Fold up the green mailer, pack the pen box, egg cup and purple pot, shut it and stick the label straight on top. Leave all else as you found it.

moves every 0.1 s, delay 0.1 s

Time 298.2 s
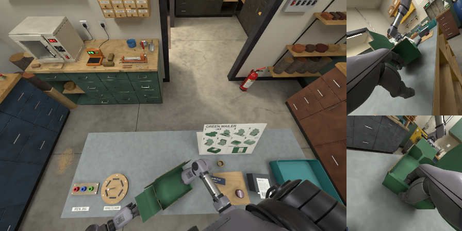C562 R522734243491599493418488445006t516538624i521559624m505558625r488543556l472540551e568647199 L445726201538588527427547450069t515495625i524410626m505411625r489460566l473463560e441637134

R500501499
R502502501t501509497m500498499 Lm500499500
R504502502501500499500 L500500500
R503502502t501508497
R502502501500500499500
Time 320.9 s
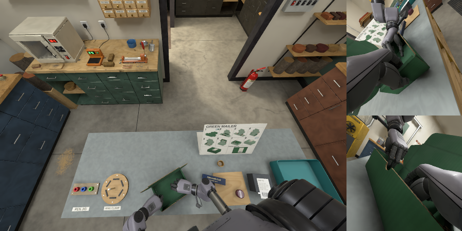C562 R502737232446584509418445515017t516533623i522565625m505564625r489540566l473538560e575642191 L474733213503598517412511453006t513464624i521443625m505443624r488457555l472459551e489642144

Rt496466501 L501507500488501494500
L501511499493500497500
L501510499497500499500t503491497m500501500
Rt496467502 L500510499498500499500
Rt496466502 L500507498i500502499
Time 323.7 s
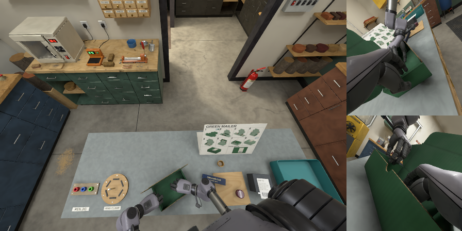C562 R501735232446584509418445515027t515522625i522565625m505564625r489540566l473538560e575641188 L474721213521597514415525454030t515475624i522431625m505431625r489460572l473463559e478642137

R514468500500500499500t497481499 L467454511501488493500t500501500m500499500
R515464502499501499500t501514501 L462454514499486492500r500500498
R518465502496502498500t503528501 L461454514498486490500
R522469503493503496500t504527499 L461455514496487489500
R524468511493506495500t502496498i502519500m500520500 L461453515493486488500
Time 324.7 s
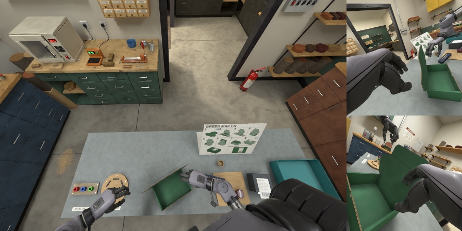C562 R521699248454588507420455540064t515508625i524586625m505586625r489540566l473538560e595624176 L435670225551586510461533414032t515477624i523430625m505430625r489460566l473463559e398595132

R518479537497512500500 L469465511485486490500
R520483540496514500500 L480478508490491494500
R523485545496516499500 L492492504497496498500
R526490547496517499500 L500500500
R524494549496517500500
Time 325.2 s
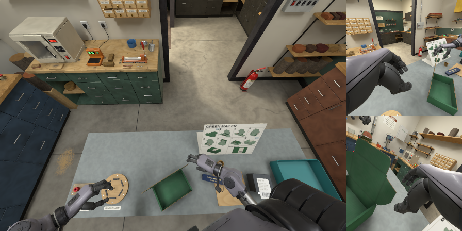C562 R533688270457589511433460563064t515507625i524586625m505586625r489540566l473538560e608626187 L425658229560580505480521404032t515477624i523430625m505430625r489460566l473463559e386572145

R515498532498511500500
R505500511
hold
R500501501
hold
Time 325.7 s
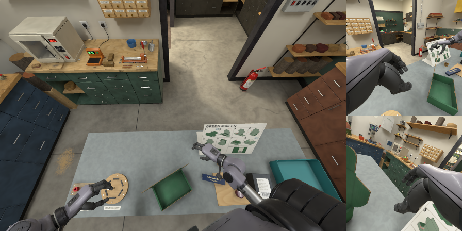C562 R538687281458590514442462572064t515507625i524586625m505586625r489540566l473538560e610627191 L424658229560580505480521404032t515477624i523430625m505430625r489460566l473463559e386572145

hold
R500501500
hold
R501501500
hold
hold
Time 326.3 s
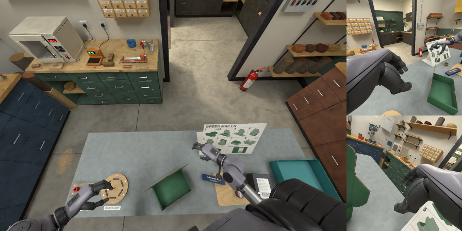C562 R538688281458590514442462572064t515507625i524586625m505586625r489540566l473538560e610627191 L424658229559580505480521404032t515477624i523430625m505430625r489460566l473463559e386572144

hold
B499501500
B493504500
B485508501
B477512501
B470516501
B462519501
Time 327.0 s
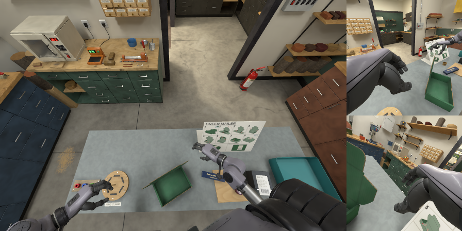C562 R543689280458590514442462572064t515507625i524586625m505586625r489540566l473538560e615628188 L429659228559580505480521404032t515477624i523430625m505430625r489460566l473463559e391573141

B456523501
B451526502
B446528502
B442530502
B440531502
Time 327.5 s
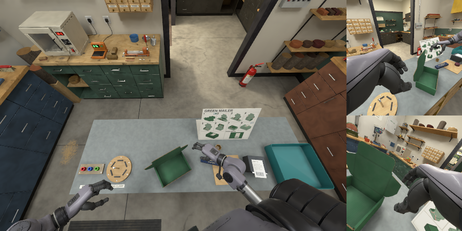C563 R542691278458590514443462573064t515507625i524586625m505586625r489540566l473538560e613631183 L428661227560580504478521405032t515477624i523430625m505430625r489460566l473463559e389575139

B440531502
B439531502
B441531502
B443530502
B446528502
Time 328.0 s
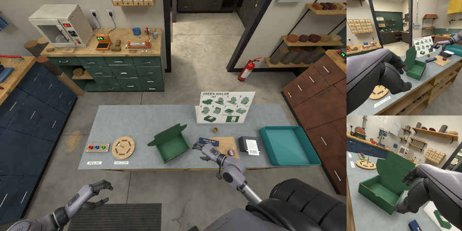C562 R539687277458590514443462573064t515507625i524586625m505586625r489540566l473538560e610627182 L425658226560580504479521405032t515477624i523430625m505430625r489460566l473463559e386572138

B450525502
B455523502
B461521501
B468517501
B475513501
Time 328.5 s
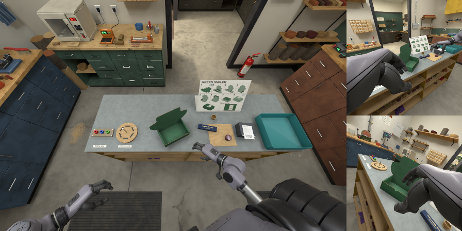C563 R539694278458590514443462572064t515507625i524586625m505586625r489540566l473538560e610633185 L425664227560580504479521405032t515477624i523430625m505430625r489460566l473463559e385578141

R500500501 B483509501
B491505500
hold
hold
hold
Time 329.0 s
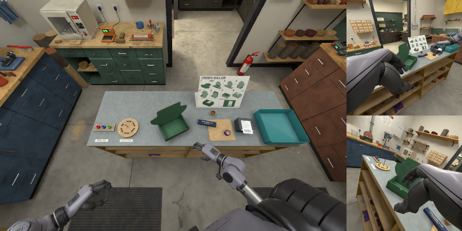C563 R537687282458590515443462573064t515507625i524586625m505586625r489540566l473538560e607627190 L423657232560580504478521405032t515477624i523430625m505430625r489460566l473463559e383571148

hold
hold
R500502500 L500502500e500502500
R500506500e500506500 L500506500e500506500
R500513500e500513500 L500513500e500513500
R500519500e500519500 L500520500e501522498
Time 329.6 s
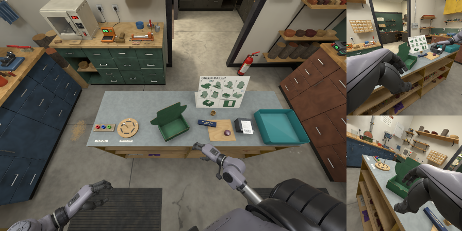C563 R537689282458590515443462573064t515507625i524586625m505586625r489540566l473538560e607629190 L423659232560580504478521405032t515477624i523430625m505430625r489460566l473463559e383574148

R500524500e499522500 L500525500e504532493
R500525500e499522501 L500525501e505535491
R500524500e499522501 L500524501e504531494
R500521500e500521500 L500521500e501523499
R500520500e500520500 L500520500e500520500
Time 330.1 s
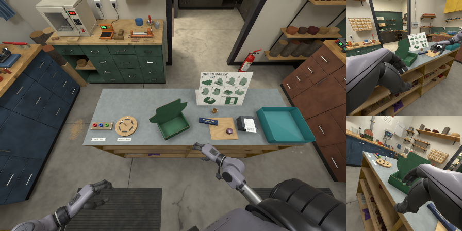C563 R541692283458590514441462571064t515507625i524586625m505586625r489540566l473538560e613631194 L428662230560580505480521404032t515477624i523430625m505430625r489460566l473463559e392580142

R500520500e500520500 L500520500e500519501
R500520500e500521500 L500520500e499518502
R500519500e500520500 L500519500e499518501
R500519500e500519500 L500519500e500519500
R500520500e500520500 L500520500e500519500
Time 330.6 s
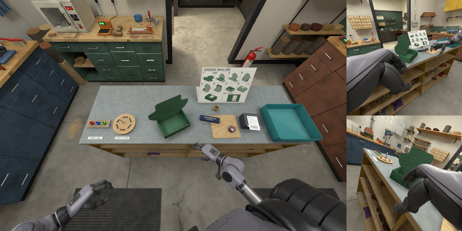C562 R540691283458590515443462573064t515507625i524586625m505586625r489540566l473538560e610630192 L426661233560580504478521405032t515477624i523430625m505430625r489460566l473463559e388579146

R500518500e500520500 L500519500e499517502
R500515500e501518499 L500515500e495508508
R500509500e502514499 L500509500e494499511
R500503500 Le497497506
R500501500
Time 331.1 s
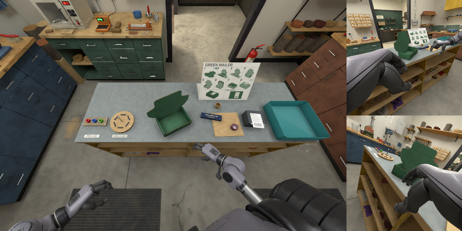C562 R540689283458590515443462573064t515507625i524586625m505586625r489540566l473538560e611629191 L426660232559580504478521405032t515477624i523430625m505430625r489460566l473463559e387573148

hold
hold
hold
R512501523498508500500
R524501546495516500500
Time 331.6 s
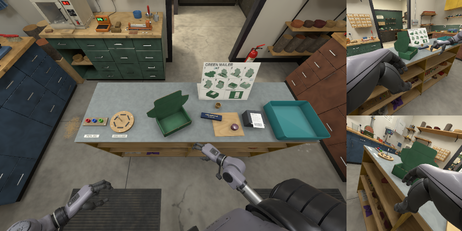C562 R543689286459590515447463576064t515507625i524586625m505586625r489540566l473538560e612629194 L426659232560580504478521405032t515477624i523430625m505430625r489460566l473463559e387573148

R528499555494518500500
R528499555494519499500
R527500554495519499500
R527500553495519499500
R528500555495519499500
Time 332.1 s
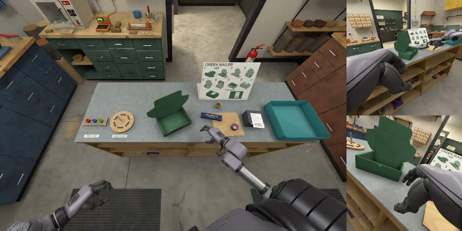C562 R558689316465592517475473593064t515507625i524586625m505586625r489540566l473538560e620633216 L426659232560580504478521405032t515477624i523430625m505430625r489460566l473463559e387573148

R528500556495519499500
R527500555495519499500
R527500554495519499500 L500500500
R529500555494520499500
R527499551495518499500
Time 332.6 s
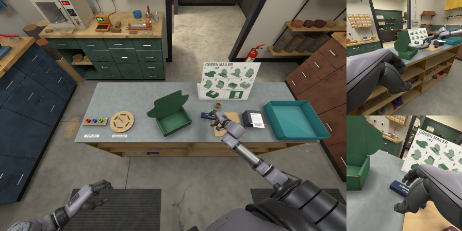C562 R573689346471594518509484598064t515507625i524586625m505586625r489540566l473538560e619636239 L426659232560580504478521405032t515477624i523430625m505430625r489460566l473463559e387573148

R516499531497511499500
R505500510
hold
hold
R500500501
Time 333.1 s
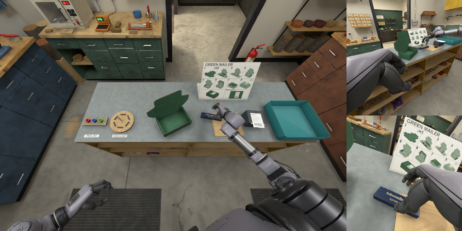C562 R577688354474595518518486597064t515507625i524586625m505586625r489540566l473538560e616637245 L426659232560580504478521405032t515477624i523430625m505430625r489460566l473463559e387573148

hold
R500500501
hold
hold
hold
R501519502
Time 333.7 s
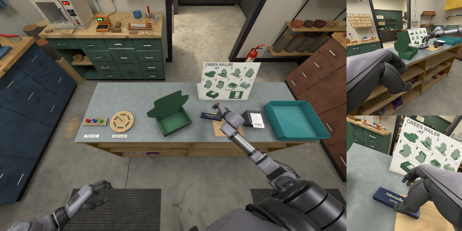C562 R577688354474595518519486597064t515507625i524586625m505586625r489540566l473538560e616637245 L426659232560580504478521405032t515477624i523430625m505430625r489460566l473463559e387573148

R501536504
R499536502
R500526500
R501514500
hold
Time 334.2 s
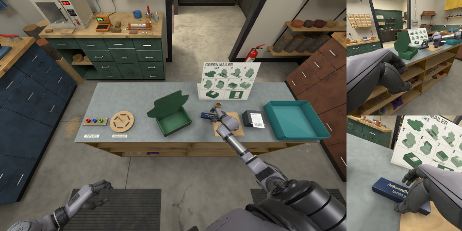C562 R578703355474595518518486597064t515507625i524586625m505586625r489540566l473538560e606643245 L426659232560580504478521405032t515477624i523430625m505430625r489460566l473463559e387573148

hold
Rt500502500i500498500m500498500
Rt500506500i500495500m500495500
Ri499495500m500495500
Rt500504500i500495500m500495500
Rt500504500i500495500m500495500
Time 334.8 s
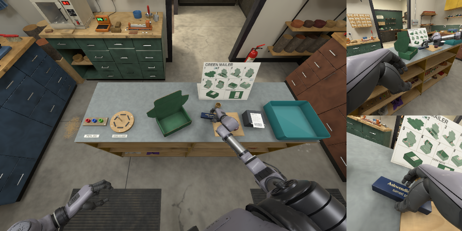C562 R578703355474595518519486597054t515512625i524582625m505582626r489540566l473538560e606643245 L426659232560580504478521405032t515477624i523430625m505430625r489460566l473463559e387573148

Ri500495500m500495500
Rt500504500i500495500m500495500
Rt500504500i500495500m500495500
Rt500504500i500495500m500495500
Rt500505500i500495500m500495500
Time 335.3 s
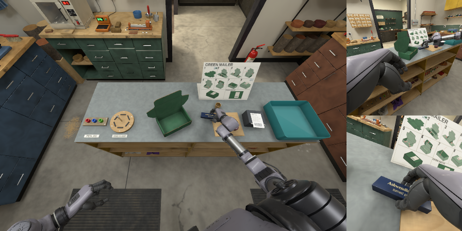C562 R578703355474595518519486597042t515517625i523574625m505574626r489540566l473538560e606643245 L426659232560580504478521405032t515477624i523430625m505430625r489460566l473463559e387573148

Rt500499500i500501500m500494500
Rt500503499i500499499m500499499
Rt501508498i500497499m500498498r500500498l500500498
Rt501514498i500494499m500496498r500500497
Rr500500497l500500497
Rm500494499r500500497
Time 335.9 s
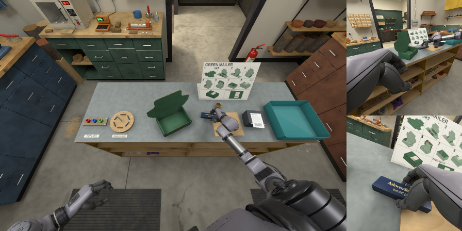C562 R578703355474595518519486597038t515519624i523572625m505571625r489540564l473538558e606643245 L426659232560580504478521405032t515477624i523430625m505430625r489460566l473463559e387573148

Rr500500497l500500498
Rr500500497l500500498
Rr500500497l500500498
R500497500
R500483500r500501497l500501498
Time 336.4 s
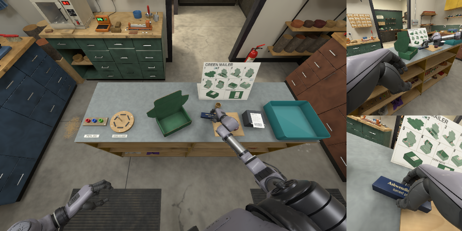C562 R578703355474595518519486597038t515519624i523572625m505571625r489540559l473538554e606643245 L426659232560580504478521405032t515477624i523430625m505430625r489460566l473463559e387573148

R501468500
R501455501
R497449500500499500500r500501499l500501498
R482455498500495500500
R466468495501490501500
